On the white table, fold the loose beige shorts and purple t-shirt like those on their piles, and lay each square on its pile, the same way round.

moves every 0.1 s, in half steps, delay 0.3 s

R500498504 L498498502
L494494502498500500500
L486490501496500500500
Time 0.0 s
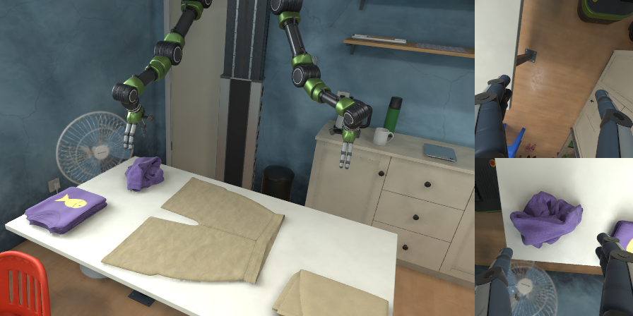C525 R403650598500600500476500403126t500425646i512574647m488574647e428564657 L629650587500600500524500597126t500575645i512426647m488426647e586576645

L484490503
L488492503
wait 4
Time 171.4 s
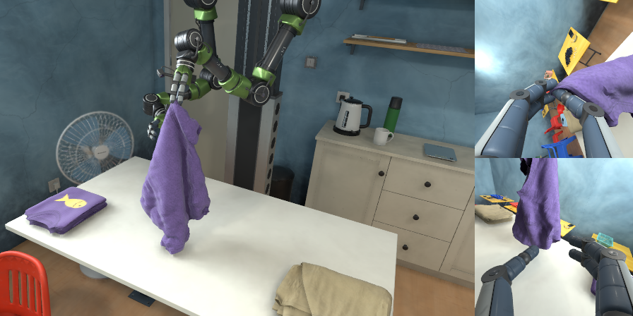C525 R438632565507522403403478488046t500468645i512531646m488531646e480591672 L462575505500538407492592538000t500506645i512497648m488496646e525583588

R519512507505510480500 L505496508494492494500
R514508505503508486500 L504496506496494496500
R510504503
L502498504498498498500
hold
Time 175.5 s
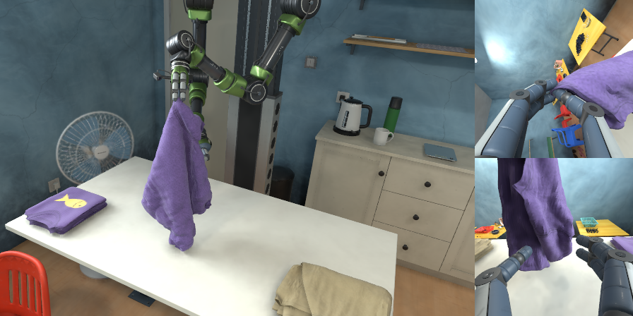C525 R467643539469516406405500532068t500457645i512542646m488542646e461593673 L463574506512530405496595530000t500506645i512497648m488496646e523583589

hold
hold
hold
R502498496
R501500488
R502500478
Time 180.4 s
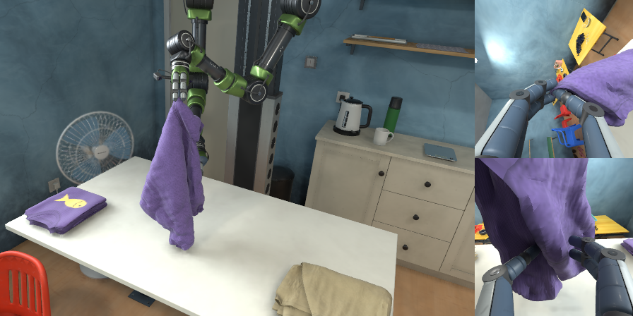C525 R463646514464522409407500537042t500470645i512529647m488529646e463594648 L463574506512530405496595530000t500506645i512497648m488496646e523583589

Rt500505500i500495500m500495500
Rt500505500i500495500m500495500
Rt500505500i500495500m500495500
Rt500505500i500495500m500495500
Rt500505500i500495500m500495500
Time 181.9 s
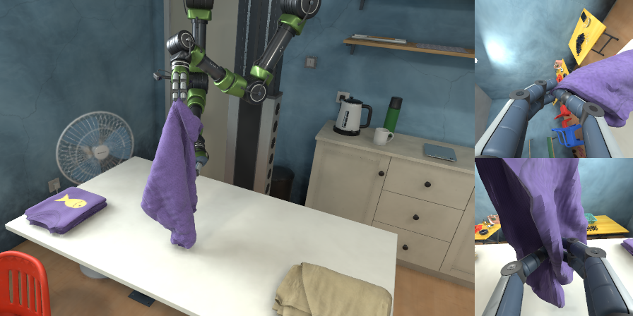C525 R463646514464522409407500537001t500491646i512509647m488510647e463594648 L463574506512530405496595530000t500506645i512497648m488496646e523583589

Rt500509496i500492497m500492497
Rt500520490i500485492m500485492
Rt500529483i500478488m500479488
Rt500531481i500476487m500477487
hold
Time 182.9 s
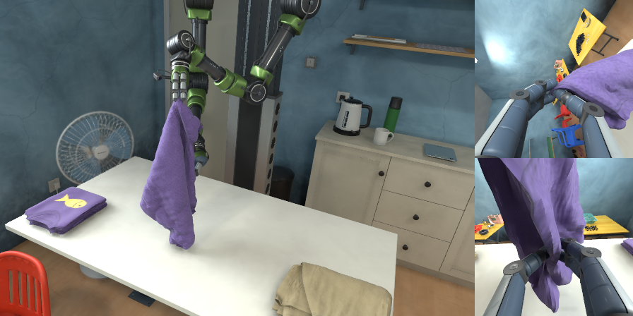C525 R463646514464522409407500537000t500493646i512506648m488506647e463594648 L463574506512530405496595530000t500506645i512497648m488496646e523583589

hold
R500500498502502498500
hold
hold
R500498500
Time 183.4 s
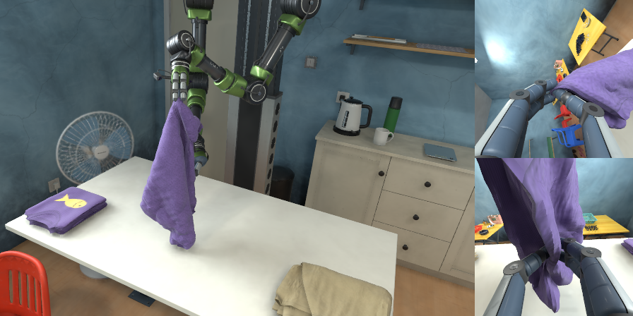C525 R463646514464522409407500537000t500493646i512506648m488506647e463594648 L463574506512530405496595530000t500506645i512497648m488496646e523583589

R500498498
hold
R500500498502500500500
hold
hold
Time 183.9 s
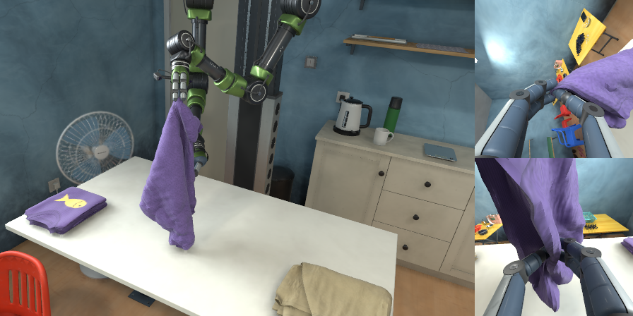C525 R463646513463523410407500538000t500493646i512506648m488506647e463594647 L463574506512530405496595530000t500506645i512497648m488496646e523583589

R500498500
hold
R500498498
hold
hold
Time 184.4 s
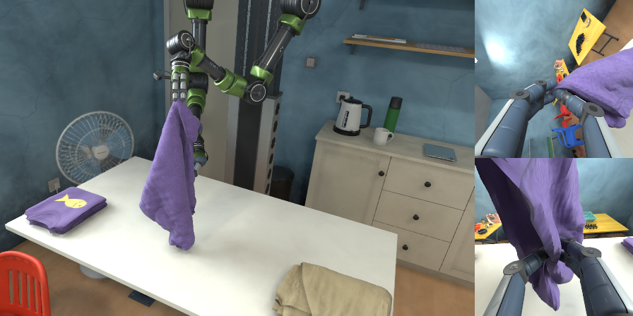C525 R462646513463524410407500538000t500493646i512506648m488506647e463594647 L463574506512530405496595530000t500506645i512497648m488496646e523583589

hold
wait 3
R498498502502500502500 L504498502
R492496505502498504500 L504498500500502500500
R486494505503498508500 L506500498
R478492506505496510500 L508500495500504500500
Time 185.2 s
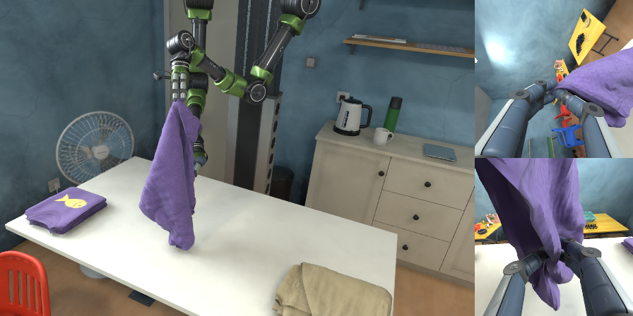C525 R462646513463524410407500538000t500493646i512506648m488506647e463594647 L463574506512530405496595530000t500506645i512497648m488496646e523583589

R472490506507496514500 L510500493500506500500
R467486508507494518500 L509498491500508500500
R461482509510494521500 L511500489500508500500
R457478509510494523500 L513500489500508500500
R452476507512494525500 L513500489500510500500
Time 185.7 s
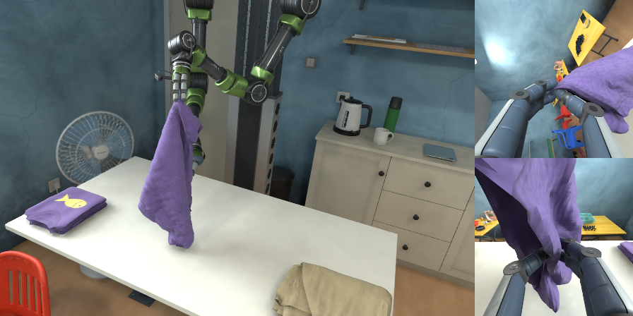C525 R458645513464525410407493536000t500493646i512506648m488506647e463594649 L464574505510531405497595530000t500506645i512497648m488496646e525584589

R453476509512494525500 L513500487500510500500
R455472509512494525500 L515498487500510500500
R456468507512492527500 L515500487500510500500
R456464507512492527500 L515500487500510500500
R456462505512494527500 L513500487500512500500
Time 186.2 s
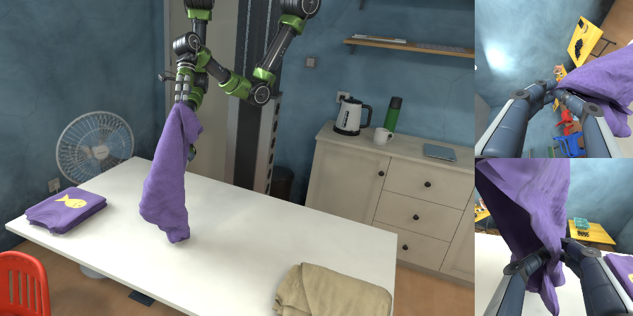C525 R449641515464526410408476530000t500493646i512506648m488506647e462594652 L466574503503531405499595531000t500506645i512497648m488496646e528585589

R458462507512494525500 L513500485500510500500
R460462505512494525500 L513500487500510500500
R462462507514494525500 L513500487500510500500
R460460505514494527500 L515500487498510500500
R460460507512494527500 L513500487498512500500
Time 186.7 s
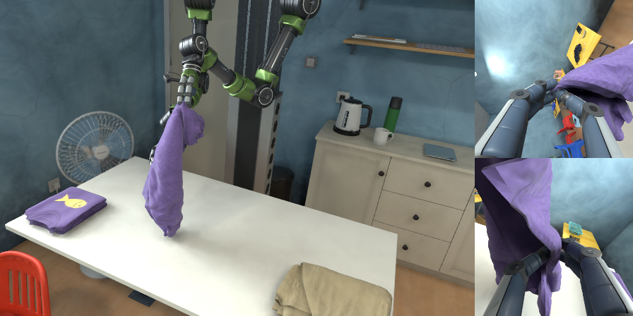C525 R440634516464527411412457522000t500493646i512506648m488506647e462594653 L468574499496531405501595531000t500506645i512497648m488496646e531586588

R462458505512492527500 L515500487500512500500
R464458505512492525500t500529483 L513500485500510500500
R466456502512492525500 L513498485500510500500
R468454502512494525500 L513500485500510500500
R470452502512494525500 L515500487500510500500
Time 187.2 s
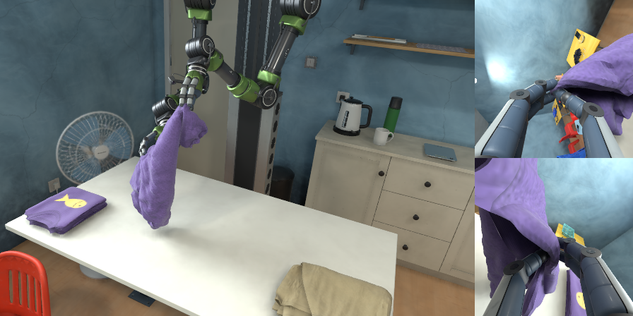C525 R432626517464528411421440514000t500493646i512506648m488506647e461594652 L470575496489531406504595531000t500506645i512497648m488496646e534587588

R472450502512494525500 L515500487500510500500
R472448502512494525500 L515500487500510500500
R474446500512494527500 L513500487500510500500
R476444498512492527500 L513500487500512500500
R480442497512492527500 L513500487500510500500
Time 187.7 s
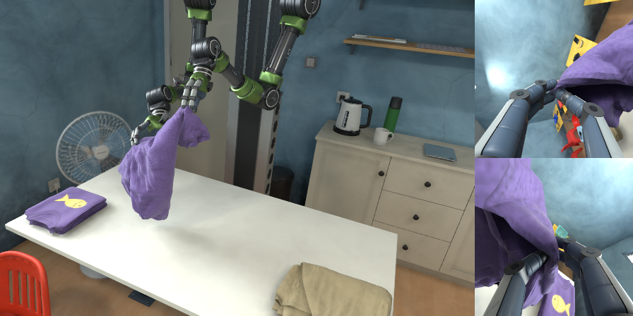C525 R426617517463529412432427504000t500493646i512506648m488506647e460594649 L473575493483531407506595531000t500506645i512497648m488496646e537588587

R482442497512492525500 L513500487500510500500
R484440497512494525500 L513500487500510500500
R486438495512494525500 L513500485500510500500
R490438495512494525500 L513500485500512500500
R491436493512492525500 L515500485498512500500
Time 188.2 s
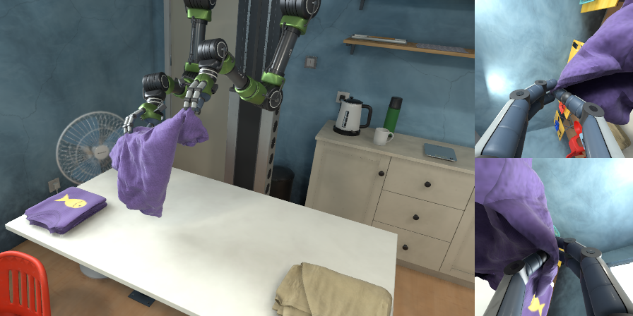C525 R421606516463530412447416494000t500493646i512506648m488506647e459593644 L475575490476531408508595530000t500506645i512497648m488496646e539588587

R493436492512492525500 L515500487500512500500
R495434490512494525500 L515500487500510500500
R497434490512494527500 L513498487500510500500
R499434488512494525500 L513500487500510500500
R501438488512492523500 L511500487500510500500
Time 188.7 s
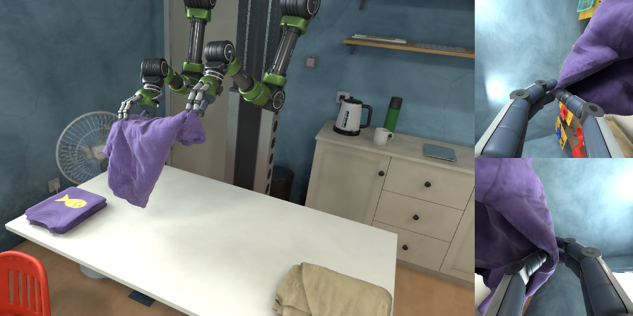C525 R419595515462531413461409485000t500493646i512506648m488506647e457592639 L477576487470531410510595529000t500506645i512497647m488496646e541588586

R503444490510494521500 L511500489500508500500
R503450492507494520500 L509500491500506500500
R504458494507496516500 L508498493500506500500
R504466496505498512500 L508498495
R504476498505498510500 L506498498500504500500
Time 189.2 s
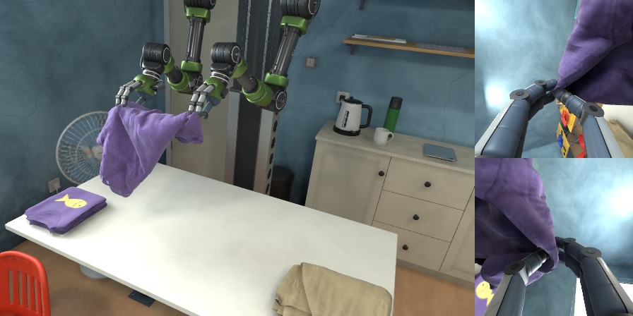C525 R418582512461531414479405475000t500493646i512506648m488506647e456590629 L479576484463531413512595529000t500506645i512497647m488496646e543588584

R502484498
hold
hold
hold
hold
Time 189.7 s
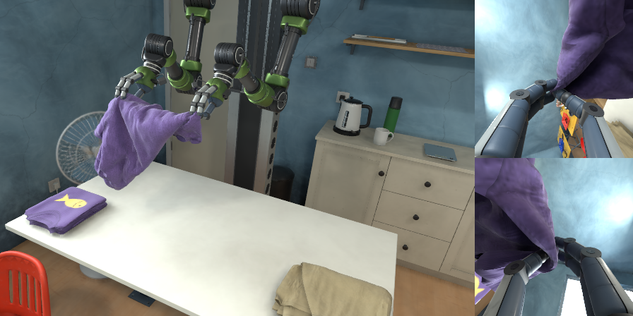C525 R419577511460531414486405472000t500494646i512506648m488506647e455589625 L480576482461532414513595529000t500506645i512497647m488496646e543588584

hold
hold
R500498504
hold
hold
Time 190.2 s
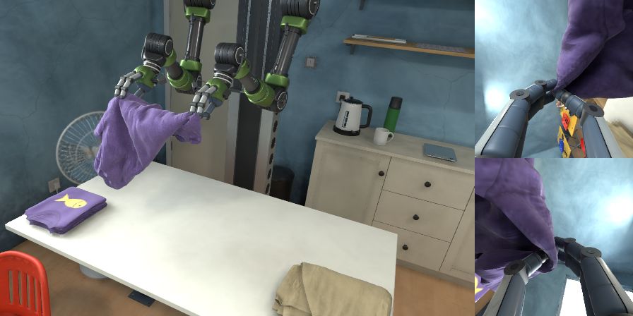C525 R419576511460531414487405472000t500494646i512506648m488506647e455588625 L480576483461532414513595529000t500506645i512497647m488496646e543588584

hold
hold
L500498502
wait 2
R500506506498500498500 L500498506
R501514508498500494500 L499500508498498500500
R499526512495502490500 L497500510498496500500
R499534514495502486500 L495500512498492500500
R499548518493504482500 L495500514500490500500
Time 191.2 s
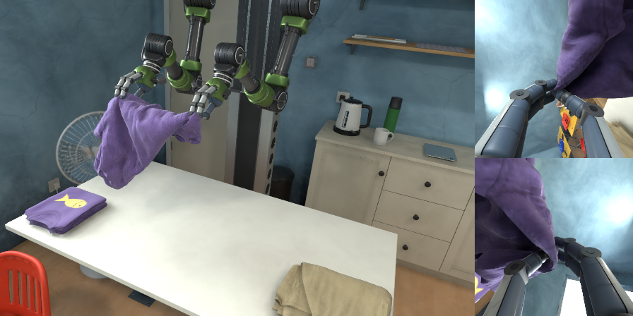C525 R419577511460531414486405472000t500494646i512506648m488506647e455589626 L480576483461532414513595529000t500506645i512497647m488496646e543588584

R499558518492504478500 L493502519500488500500
R501570520490504473500 L491504521500486500500
R504578522490506469500 L490504525498484500500
R508582524488506467500 L488504525498484500500
R512584521488506467500 L488502527498482500500
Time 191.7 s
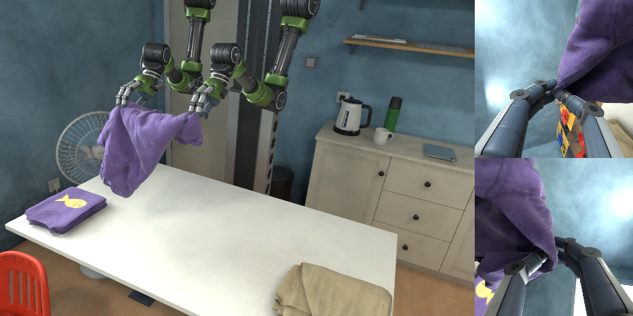C525 R418587514462532413473406477000t500494646i512506648m488506647e456591633 L478577485467531411511595529000t500506645i512497647m488496646e542589586

R514584521488506467500 L488502525498482500500
R517584517488506467500 L490504525498482500500
R521582515488506467500 L488504525498482500500
R525580514488506467500 L490504525500482500500
R529576514488506467500 L488502525500482500500
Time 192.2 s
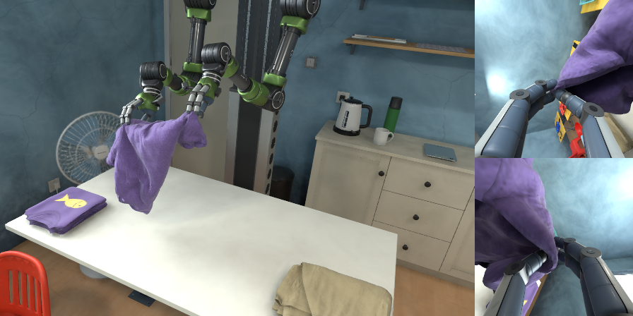C525 R420604517466533412452414486000t500494646i512506648m488506647e458593643 L476578490478530407507595529000t500506645i512497648m488496646e540589588

R531576512488506467500 L488504525500482500500
R535574510488506467500 L490504525498482500500
R537572509488506467500 L490504525498484500500
R541568507488504467500 L490504525498484500500
R543566507488504467500 L490504525500482500500
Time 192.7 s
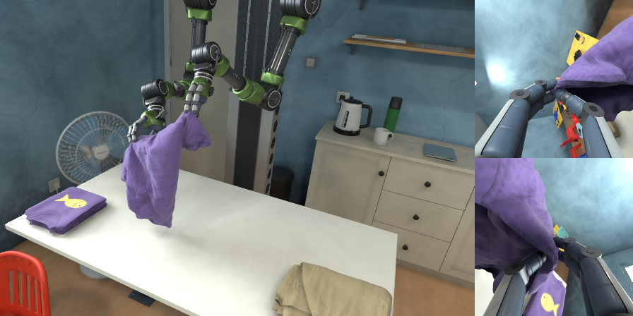C525 R425619519469533411434425495000t500494646i512506648m488506647e460594649 L474579494489530405504595530000t500506645i512497648m488496646e538588589

R546562505486506467500 L488504527500482500500
R548560503488506467500 L488502525498482500500
R550558502488506467500 L488504525498482500500
R552556502488506467500 L490504525498482500500
R556552502488506467500 L490504525500482500500
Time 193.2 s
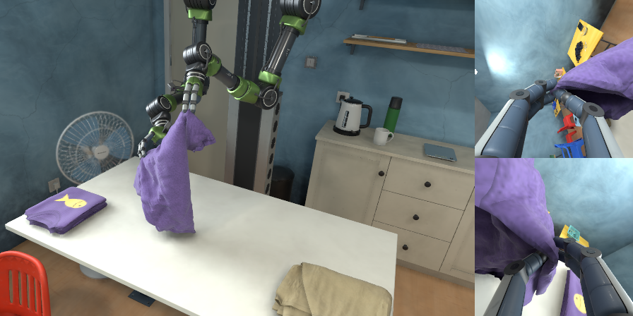C525 R434634520473531409417444505000t500494646i512506648m488506647e462594653 L471580499501529404500596529000t500506645i512497648m488496646e534587590

R558550500488506467500 L490504525500482500500
R560546498488504467500 L490502525498482500500
R560542498488506467500 L490504525498482500500
R562538498488506467500 L490504525498482502500
R564534497488506467500 L490504525498482502500
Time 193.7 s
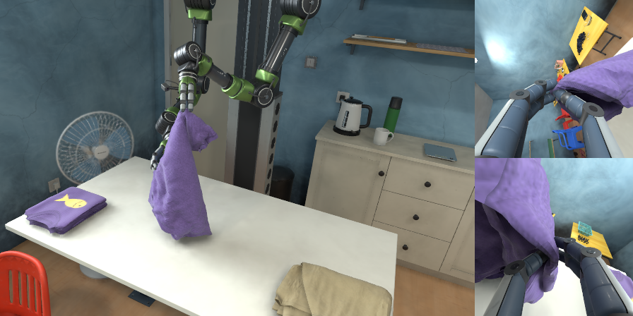C525 R445645520477529407407466513000t500494646i512506648m488506647e462594653 L469581504514528405497596528000t500506645i512497648m488496646e529586591

R560528496488504469500 L492502523500484500500
R556522496488504473500 L491502521500486500500m500519490
R548518497490504477500 L493502517500488500500
R542514499493504480500 L495502514500490500500
R532510498495502484500 L497500512500492500500
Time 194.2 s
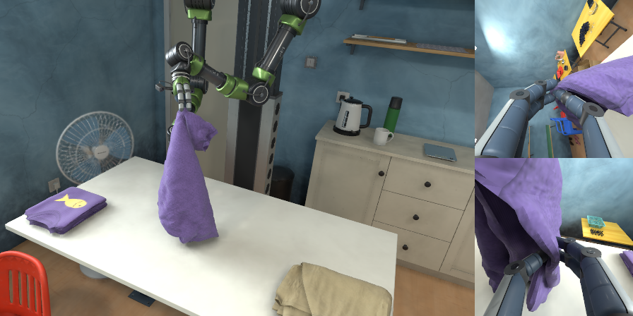C525 R456651519479526406403486518000t500494646i512506648m488506647e462594651 L467582508524528407493596527000t500506645i512497648m488496646e526585591

R526506498495502488500 L497500510500494500500
hold
hold
hold
hold
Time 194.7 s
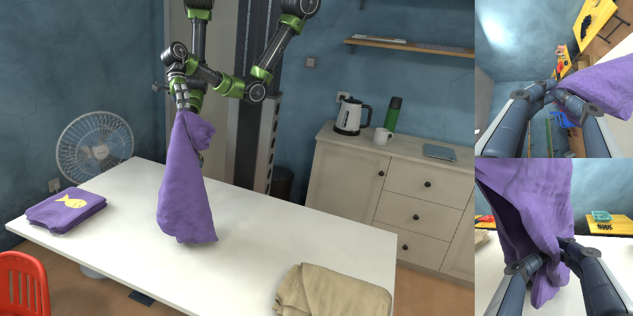C525 R464654518480524405402500521000t500494646i512506648m488506647e462594647 L466582511530528409492596526000t500506645i512497648m488496646e523583591

R502498502
hold
hold
hold
L504498502
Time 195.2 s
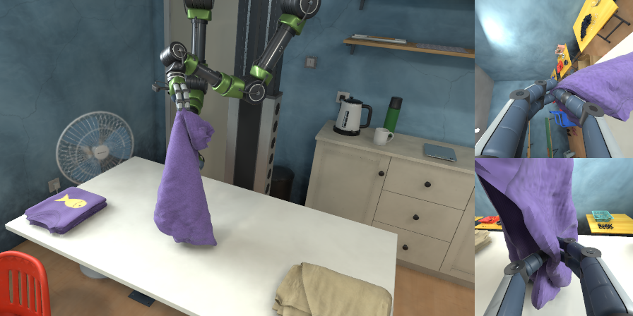C525 R464654518480524405402500521000t500494646i512506648m488506647e462594647 L466582511530528409492596526000t500506645i512497648m488496646e523583591

hold
hold
hold
hold
hold
hold
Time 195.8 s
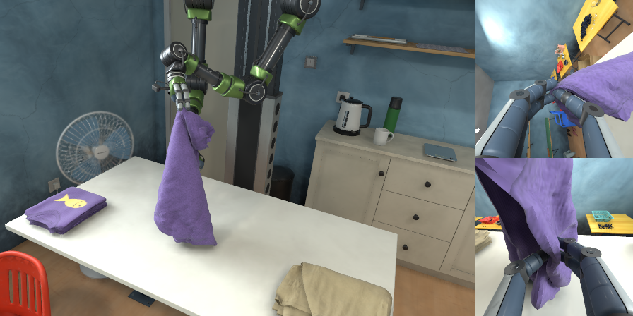C525 R464654518480524405402500521000t500494646i512506648m488506647e462594647 L466582510530528409492596526000t500506645i512497648m488496646e523583591

Rt500527483i500478488m500478488
Rt500514491i500490494m500490494
Rt500489499i500513499m500513499
Rt500471500i500526499m500527500
Rt500470501i500526500m500527500
Rt500476500i500523500m500523500
Rt500490500i500512500m500511500
Rm500505500
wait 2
